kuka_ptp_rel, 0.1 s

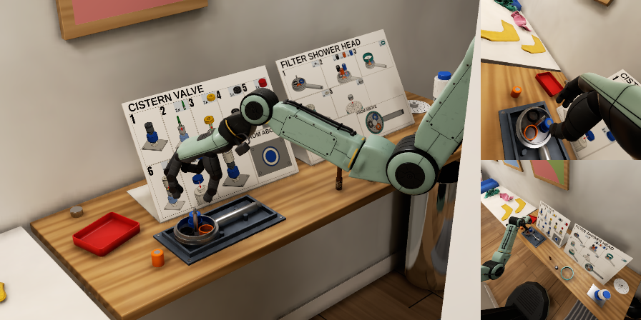R joints -20 19 91 10 -66 -12, 674 271 114, 12 9 -99, 84 52 15, 50, tips 19 22 149, 31 90 150, 8 90 150, -13 49 80. Torso joints 718. Base. Camera -368 1170 908, 62 -63 -46, -73 -69 -4

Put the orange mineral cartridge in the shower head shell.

PTP_REL {A1 -2.54, A2 0.76, A3 -0.04, A4 -3.05, A5 -0.22, A6 3.97}
GRIP(51.9)
